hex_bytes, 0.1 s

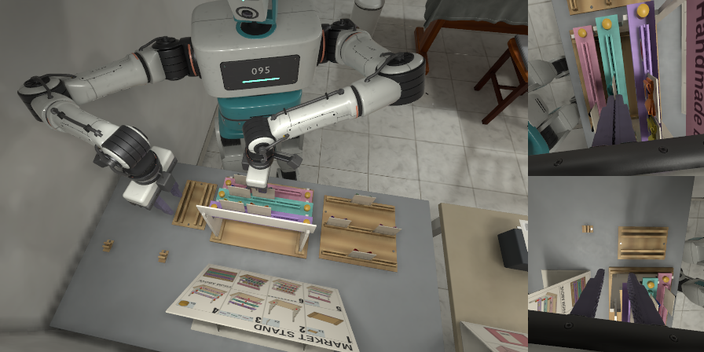R -255 659 274, -1 100 1, 31 0 95, 40. L -19 723 343, 1 100 0, -18 0 -98, 1. Base. Camera 1730, -2 88 47, 100 2 0

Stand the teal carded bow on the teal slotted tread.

800800800800800800AFF7FD7FF80C800800800FFF800800800
